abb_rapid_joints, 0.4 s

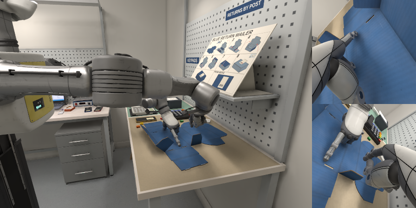R joints 81 44 -82 72 117 -43 -58, 787 -117 99, 26 2 -96, 8 100 4, 0, tips 27 85 102, 31 119 131, 5 44 70, -11 40 64. L joints 52 30 -53 89 55 -63 -15, 706 54 -11, 16 16 -97, -35 93 10, 104, tips 6 35 120, 48 -162 91, 6 -44 69, -11 -41 63. Torso joints 727. Base. Camera 453 -728 425, 20 94 -28, 98 -21 -2
T_ROB_R: MoveAbsJ [81.3,43.9,-81.7,72.1,116.8,-42.6,-58.4], vmax, fine, tool0;
T_ROB_R: g_MoveTo 0.0;
T_ROB_R: Set_thumb [27.3,85.5,101.7];
T_ROB_R: Set_index [31.2,119.5,130.7];
T_ROB_R: Set_middle [5.3,43.8,70.1];
T_ROB_R: Set_ring [-10.6,40.4,63.7];
T_ROB_L: MoveAbsJ [51.9,29.8,-53.4,88.7,55.0,-62.8,-15.2], vmax, fine, tool0;
T_ROB_L: g_MoveTo 103.7;
T_ROB_L: Set_thumb [5.8,35.4,119.8];
T_ROB_L: Set_index [48.2,-161.8,90.8];
T_ROB_L: Set_middle [5.8,-43.9,69.0];
T_ROB_L: Set_ring [-10.7,-40.9,63.3];
Set_torso [727.1];
Set_base [0.0,0.0,0.0];

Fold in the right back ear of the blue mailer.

T_ROB_R: MoveAbsJ [81.1,43.5,-81.3,71.1,117.1,-43.2,-58.9], vmax, fine, tool0;
T_ROB_R: Set_thumb [26.8,85.7,101.6];
T_ROB_R: Set_index [31.0,118.7,130.7];
T_ROB_R: Set_middle [5.4,43.5,70.1];
T_ROB_R: Set_ring [-10.6,39.9,64.2];
T_ROB_L: MoveAbsJ [51.2,29.5,-53.5,87.6,55.4,-61.1,-16.8], vmax, fine, tool0;
T_ROB_L: Set_thumb [6.6,26.1,126.5];
T_ROB_L: Set_index [48.4,-158.6,95.9];
T_ROB_L: Set_middle [5.8,-43.7,69.4];
T_ROB_L: Set_ring [-10.7,-40.9,63.7];
Set_base [-0.1,0.1,0.0];
